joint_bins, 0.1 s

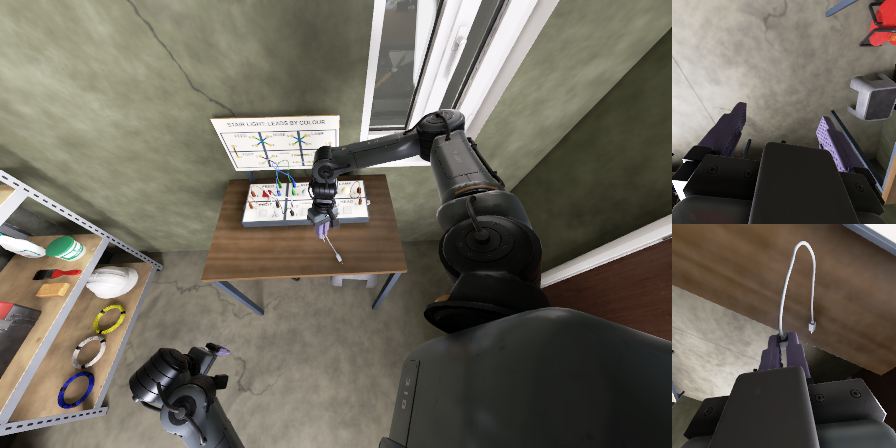R joints 56 79 -78 101 -65 1 142, 387 -436 963, 2 21 -98, -53 -83 -19, 12. L joints 18 -5 -25 90 11 -108 15, 492 63 951, 0 0 -100, 0 -100 0, 94. Torso joints 549. Base. Head -69 57. Camera 185 -65 1668, 20 -50 -84, -93 -36 0

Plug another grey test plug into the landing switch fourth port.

129 139 131 142 138 118 115 0 128 128 128 128 128 128 128 255 128 128 128 128 128 128
